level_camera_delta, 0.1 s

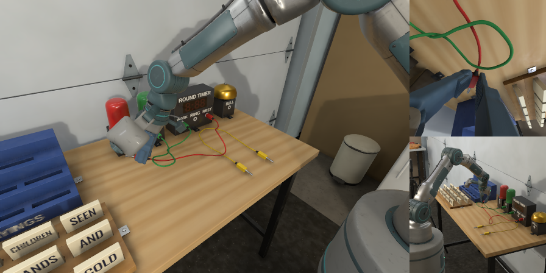R -167 390 476, -35 93 -8, -10 -12 -99, 13. Base. Camera 471, 2 55 84, 100 -4 0

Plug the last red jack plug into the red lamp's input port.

R492500513500533500487 B500500500
